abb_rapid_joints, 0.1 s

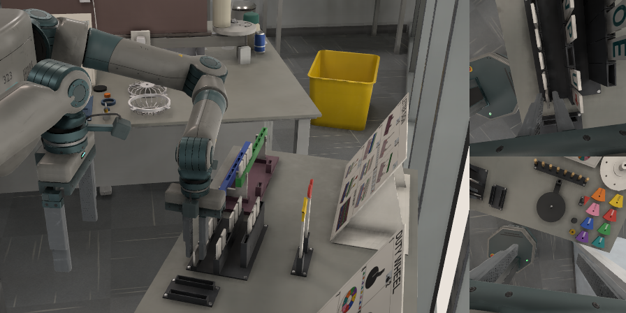R joints 105 79 -81 138 -70 103 -118, 363 -382 333, 0 0 -100, 0 -100 0, 128. L joints 74 17 -97 106 72 -84 -8, 499 -6 43, 0 0 -100, 99 -17 0, 21. Torso joints 735. Base. Camera 682 -1197 921, -7 88 -46, 100 9 2
T_ROB_R: MoveAbsJ [105.1,78.7,-81.0,138.4,-69.9,103.3,-117.7], vmax, fine, tool0;
T_ROB_R: g_MoveTo 128.0;
T_ROB_L: MoveAbsJ [73.8,16.5,-96.5,106.0,71.7,-83.8,-8.1], vmax, fine, tool0;
T_ROB_L: g_MoveTo 20.8;
Set_torso [735.1];
Set_base [0.0,0.0,0.0];

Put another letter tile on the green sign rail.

T_ROB_L: MoveAbsJ [73.8,16.5,-96.5,105.9,71.8,-83.8,-8.2], vmax, fine, tool0;
T_ROB_L: g_MoveTo 0.0;
